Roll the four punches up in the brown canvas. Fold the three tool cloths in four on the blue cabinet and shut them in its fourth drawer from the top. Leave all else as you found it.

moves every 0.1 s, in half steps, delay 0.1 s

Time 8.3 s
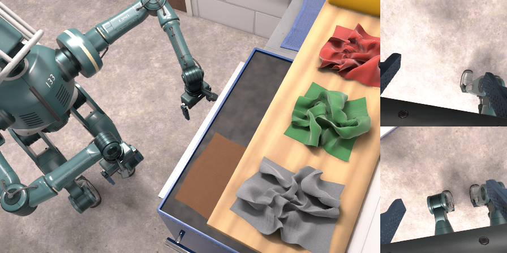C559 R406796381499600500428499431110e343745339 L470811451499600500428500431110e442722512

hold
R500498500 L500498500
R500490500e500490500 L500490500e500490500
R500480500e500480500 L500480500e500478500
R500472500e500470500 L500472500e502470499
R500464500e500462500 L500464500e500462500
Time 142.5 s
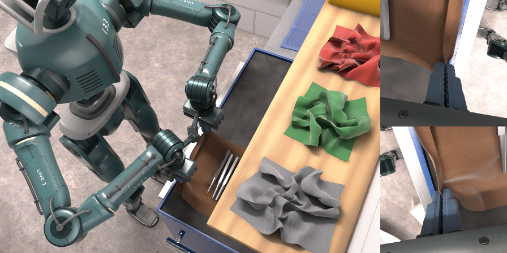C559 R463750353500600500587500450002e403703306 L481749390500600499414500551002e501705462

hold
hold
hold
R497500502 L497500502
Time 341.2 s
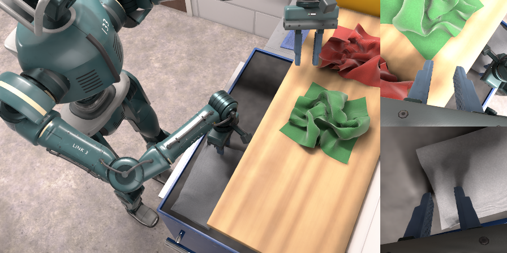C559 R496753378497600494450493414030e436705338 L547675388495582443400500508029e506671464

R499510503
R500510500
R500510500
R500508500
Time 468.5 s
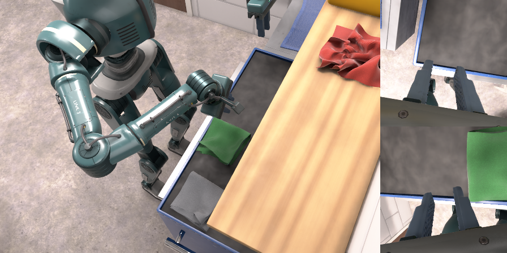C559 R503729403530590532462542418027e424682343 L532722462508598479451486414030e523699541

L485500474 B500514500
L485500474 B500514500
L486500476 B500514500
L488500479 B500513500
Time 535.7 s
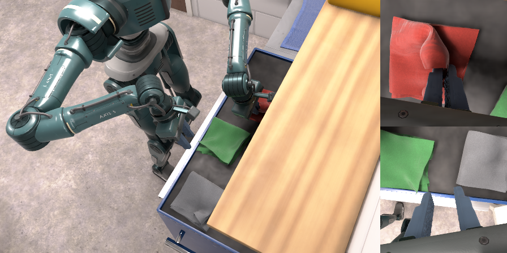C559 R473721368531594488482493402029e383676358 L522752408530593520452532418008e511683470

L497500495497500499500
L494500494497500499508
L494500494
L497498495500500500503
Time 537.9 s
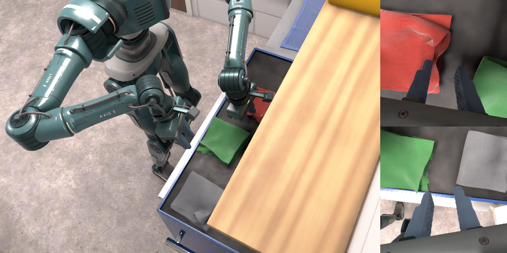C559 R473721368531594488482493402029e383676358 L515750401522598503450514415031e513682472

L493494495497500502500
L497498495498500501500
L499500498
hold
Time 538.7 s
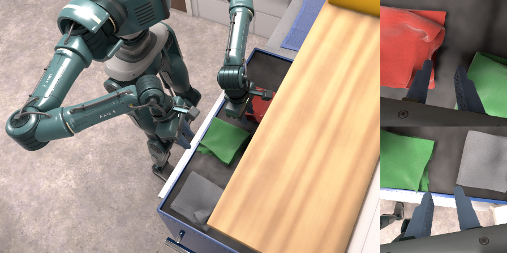C559 R473721368531594488482493402029e383676358 L514747400520598501453511413026e514680473

L506468527495474503497
L514478536497482502500
L522490545500494500497e534484535
L525496548
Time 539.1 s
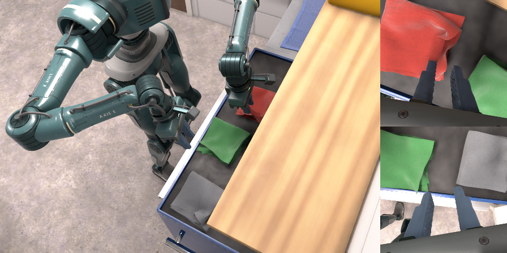C559 R473721368531594488482493402029e383676358 L517742408520598501466508406018e522677480

L525498548
L520512539
L514524529
L507530519
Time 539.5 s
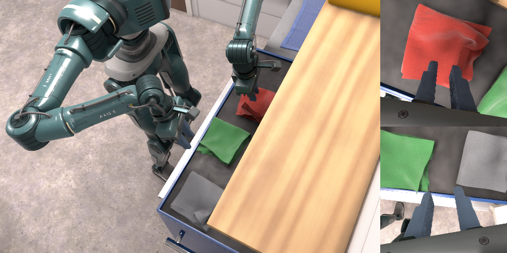C559 R473721368531594488482493402029e383676358 L522743416520598501466508406018e528677488

L500528507501500502497
L492524498500500500497
L483518491
L479512487
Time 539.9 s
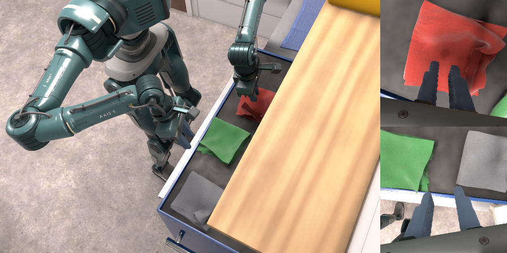C559 R473721368531594488482493402029e383676358 L520749417520598502466508406015e527680488

L479508484
L480504486
L478504485
L476502486e485496479
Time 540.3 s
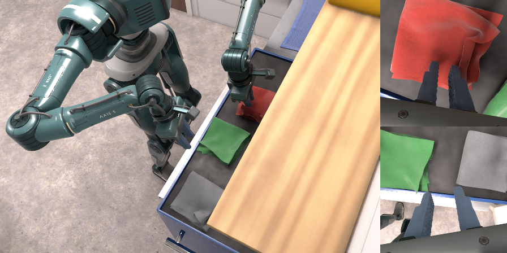C559 R473721368531594488482493402029e383676358 L516750414520598502466508406015e524681484

L476502486
L479500487
L476500486
L476500486
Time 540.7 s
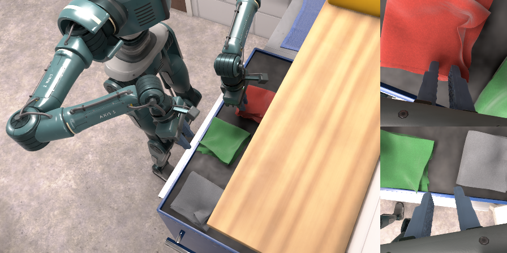C559 R473721368531594488482493402029e383676358 L511751411520598502466508406015e521681480

L476500486500500500503
L479496491498502501500
L481490499497504502506
L484472505493508504500
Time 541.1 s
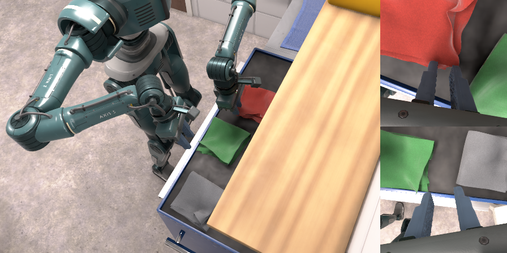C559 R473721368531594488482493402029e383676358 L506750409519598501465507407022e520681479

L485454506491510505500
L490452506490508503500
L492462507494506501500
L498478504498504501500
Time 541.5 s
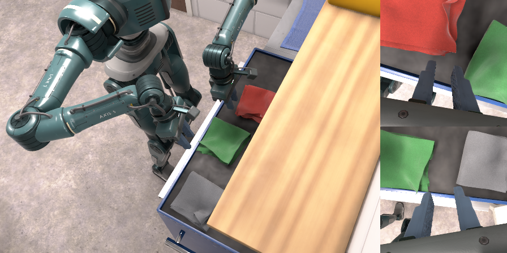C559 R473721368531594488482493402029e383676358 L503741410517598493459500409022e524677483

hold
hold
L500500500
hold
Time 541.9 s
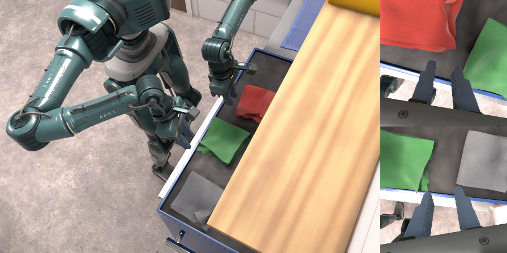C559 R473721368531594488482493402029e383676358 L503739411516598493458500409022e524676483

L500500500
L503500501 B499499500
L507500500 B498498500
L508500502 B497497500
L509500504 B496496500
L512500505e504492507 B496495500
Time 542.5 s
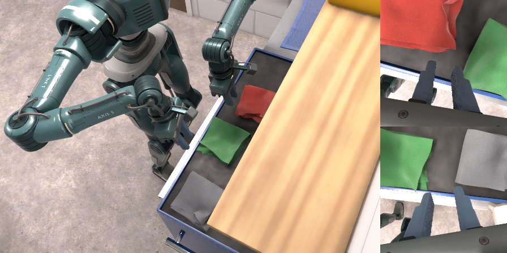C559 R472721368531594488482493402029e381676357 L503739411516598493458500409022e523676484

Re498494501 L514500504 B495495500
L516500504 B494494500
R498500501 L517500506 B494493500
L517502506 B493493500
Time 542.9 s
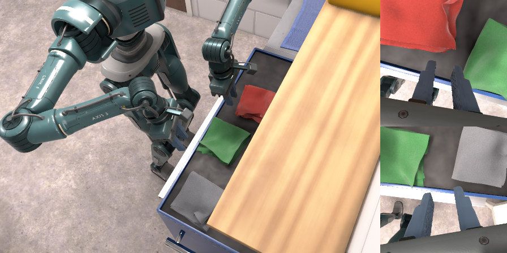C559 R468721367531594488482493402029e377675356 L503739411516598493458500409022e521675484

L521500504 B493492500
L523498508 B492491500
L526498508 B491491500
L525500507 B491491500
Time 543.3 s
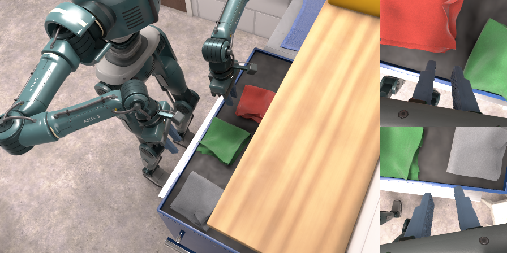C559 R463721365531594488482493402029e372676355 L503739411516598493458500409022e518675486

L526500508 B491490500
L530500508 B490489500
L530500508 B489489500
L528500509 B489489499
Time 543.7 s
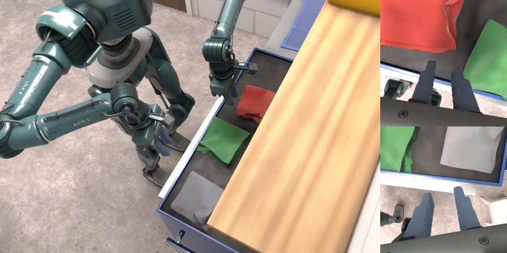C559 R457721363531594488482493402029e366676353 L503739411516598493458500409022e513675487

L529500511 B489489499
L531500510 B489488500
L533500509 B489488500
L531500510 B489488500
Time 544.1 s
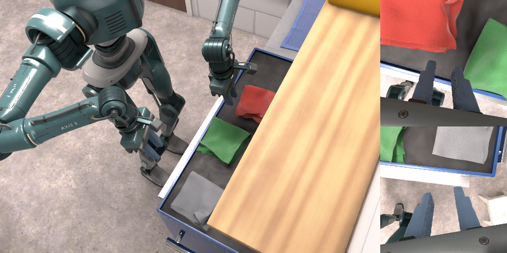C559 R450721361531594488481493402029e359676351 L503739411516598493457500410022e508675488

L531500510 B489488500
L531500510 B488488500
L531500510 B488488500
L531500510 B489488500
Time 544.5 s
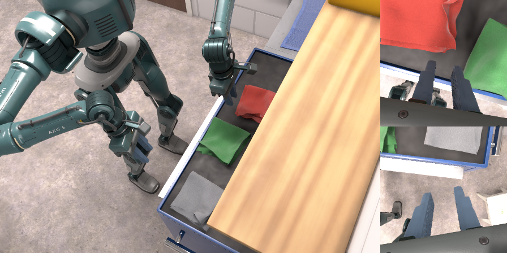C559 R443721359531594488481493402029e352676349 L503739411516598493457500410022e503676489

L531500510 B489488500
L530500508 B489488500
L528500509 B489489500
L528500509 B490489500
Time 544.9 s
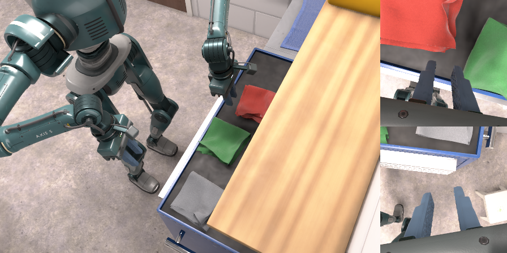C559 R436721357531594488481493402029e345676347 L503739410516598493457500410022e497676489

L528500509 B490489500
L527500507 B491490500
L526500508 B491491500
L526498508 B491491500
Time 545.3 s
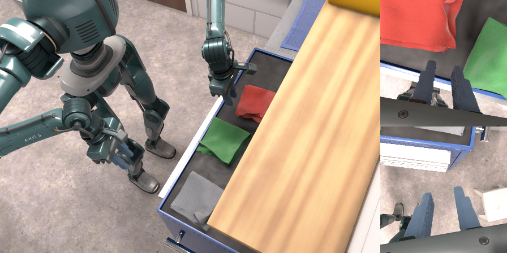C559 R430721355531594488481493402029e339676345 L503739410516598493457500410022e492677489

L523500508 B492491500
L519500505 B493492500
L518500503 B493493500
L517500506 B494494500
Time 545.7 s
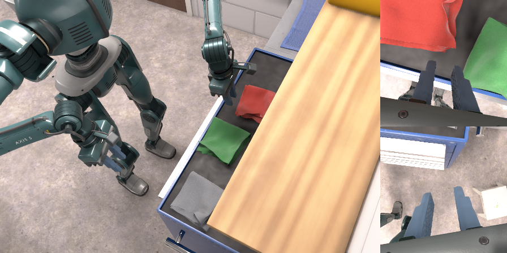C559 R425721354531594488481493402029e334676344 L503739410516598493457500410022e487677489

L515500505 B495494500
L514500504 B495495500
L511500503 B496496500
L509498504 B497497499
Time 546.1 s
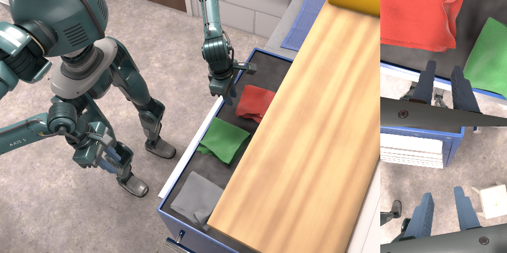C559 R422721353531594488481493402029e331676343 L503739410516598493457500410022e485677489

L508500502 B497497500
L505500501
L503500501
hold
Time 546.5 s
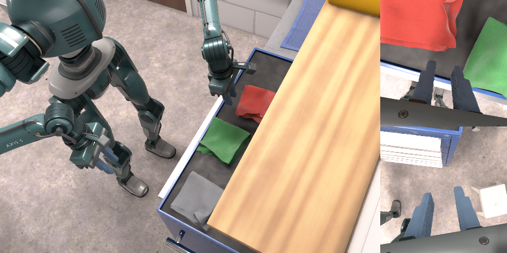C559 R421721352531594488481493402029e330676342 L503739411516598493457500409022e484677489

hold
hold
hold
R500502500
R500506500e500506500 L500498500e500502500
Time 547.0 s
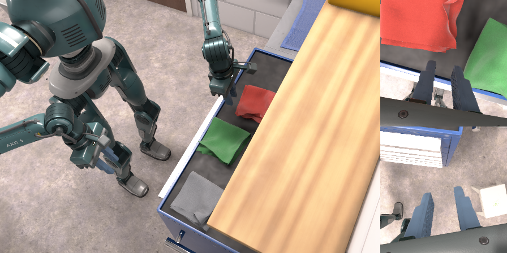C559 R421722353531594488481493402029e330676342 L503739411516598493458500409022e484677489

R500514500e500514500 Le500506500
R500518500e500520500 Le501510502
R500522500e500524500 Le501512502
R500526500e500528500 Le500512500
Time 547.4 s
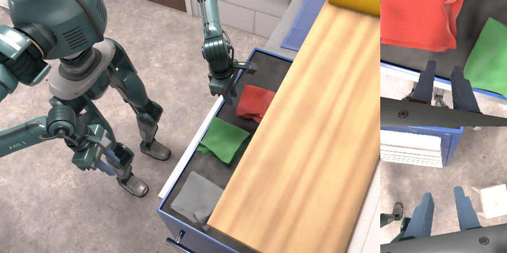C559 R421726353531594488481493402029e330680342 L503739411516598493457500410022e484679489

R500530500e500530500 Le498514501
R500534500e500534500 Le498518501
R500538500e500538500 Le498520501
R500540500e500540500 L500498500e498520501
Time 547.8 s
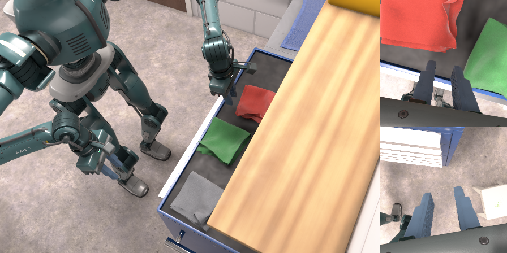C559 R421733353531594487481493402029e330687342 L503739411516598493457500410022e484683489

R500540500e500540500 Le497520499
R500542500e500542500 Le497522499
R500542500e500540500 Le497520499
R500540500e500536500 Le497518499
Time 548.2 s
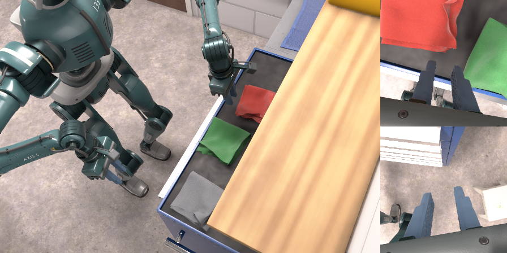C559 R421744353531594488481493402029e330696342 L503739411516598493458500409022e483688489

R500540500e500534500 Le497518499
R500534500e500530500 Le496516498
R500530500e500530500 Le495516499
R500530500e500536500 L498502501e495520499
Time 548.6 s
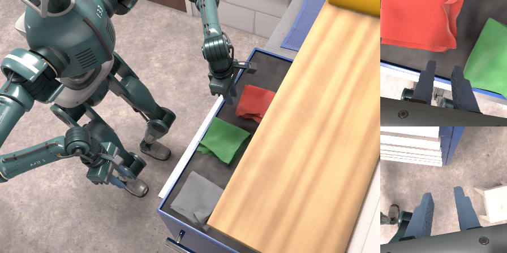C559 R421751352531594487481493402029e330703342 L503739411516598493458500409022e482692489

R500526500e500538500 Le495520499
R500520500e500528500 Le496514498
R500518500e500518500 Le496508498
R500512500e500510500
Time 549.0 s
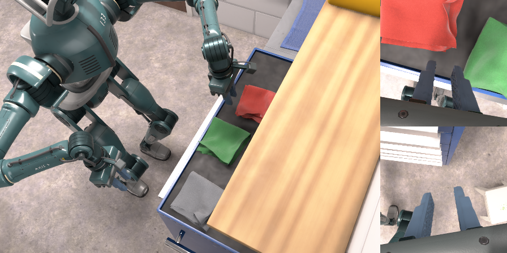C559 R421756352531594487481493402029e330710342 L503739411516598493457500409022e481695488

R500506500
hold
hold
R500502500500500500503
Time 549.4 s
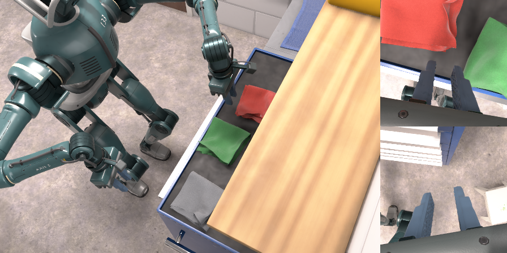C559 R421756353531594487481493402029e330710342 L503739411516598493457500409022e481695488

R497504502499494503500
R491508505498486504500
R486512508498478504500
R485514511497474506500
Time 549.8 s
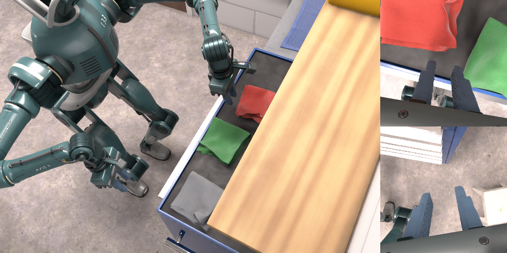C559 R419758354530595489492491401032e329711343 L503739411516598493458500409022e481695488

R485516511498472508500
R485516511498470508504
R484516509497470506500
R484516509497472506500
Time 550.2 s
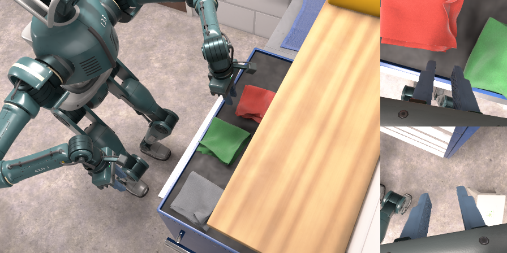C559 R416761356527596493515489402036e327712343 L503739411516598493458500409022e481695488

R487518510495472507500
R489518509495470507503
R490518506498470508500
R490516506498472508500
